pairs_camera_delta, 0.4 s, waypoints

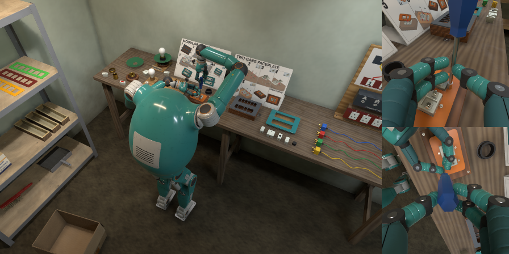R 71 -319 1843, 3 66 75, 70 -55 46, 12, tips 0 -14 144, 12 17 146, -12 12 146. L 56 -249 1946, 94 31 16, -12 73 -67, 3, tips 0 17 145, 12 -3 145, -12 -2 145. Base. Camera 2171, 0 -68 -73

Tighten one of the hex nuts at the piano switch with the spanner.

R: position x=-1 y=+1 z=+0 rotation rx=-0.2 ry=-3.6 rz=-3.5 grip=-12 thumb thumb_x=+0 thumb_y=+16 thumb_z=-8 index index_x=+0 index_y=-17 index_z=-6 middle middle_x=+0 middle_y=-11 middle_z=-4 | L: position x=+3 y=-2 z=+2 rotation rx=+0.2 ry=+0.0 rz=-0.5 grip=-2 thumb thumb_x=+0 thumb_y=-6 thumb_z=-2 index index_x=+0 index_y=+0 index_z=+0 middle middle_x=+0 middle_y=-1 middle_z=+0 | base forward=+0 left=-1 turn_left=+0.0
